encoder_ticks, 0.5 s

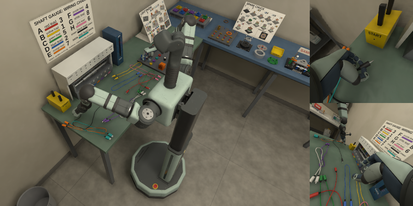R joints 161 37 -42 118 -53 -33 -66, 393 -301 1101, 4 42 -91, 67 66 33, 14, tips 13 21 105, 13 58 105, 6 36 62, -8 34 55. L joints 113 19 18 95 22 14 57, 586 232 902, 30 -48 -82, -46 -83 32, 3, tips 14 -27 90, 15 -48 92, 5 -38 53, -8 -36 47. Torso joints 807. Base. Camera -221 718 2106, 27 -56 -79, -85 -53 8
3879,2471,1574,3385,1447,1667,1302,14,13,21,105,13,58,105,6,36,62,-8,34,55,3335,2265,2257,3125,2300,2209,2699,3,14,-27,90,15,-48,92,5,-38,53,-8,-36,47,807,0,0,2048

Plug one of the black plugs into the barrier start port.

3879,2471,1574,3385,1446,1667,1302,14,13,21,104,13,58,105,5,36,62,-8,34,56,3318,2280,2315,3095,2418,2156,2920,0,16,-43,82,19,-33,83,5,-37,53,-8,-36,47,807,0,0,2048
